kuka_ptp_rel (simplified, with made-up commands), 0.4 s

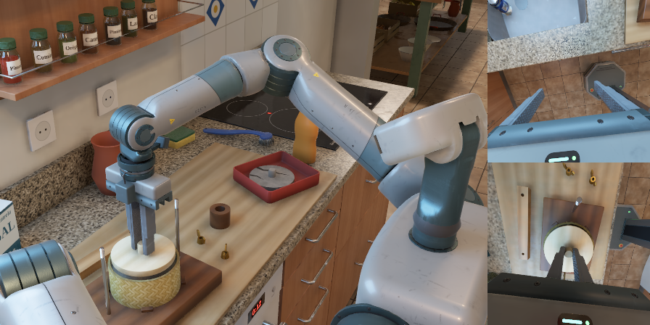R joints 119 11 -110 89 -61 78 -15, 594 10 1061, 0 0 -100, -100 9 0, 21. L joints 23 122 -5 126 125 -89 28, 329 475 1152, 0 0 -100, 0 -100 0, 128. Torso joints 668. Base. Camera -48 758 1779, 43 -77 -48, -87 -50 2

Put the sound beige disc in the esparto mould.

R: PTP_REL {A1 -0.22, A2 0.06, A3 -0.15, A4 0.33, A5 -0.26, A6 -0.33, A7 0.22}
R: GRIP(0.9)
L: PTP_REL {A1 -0.05, A2 0.00, A3 0.03, A4 -0.03, A5 0.00, A6 0.00, A7 -0.01}
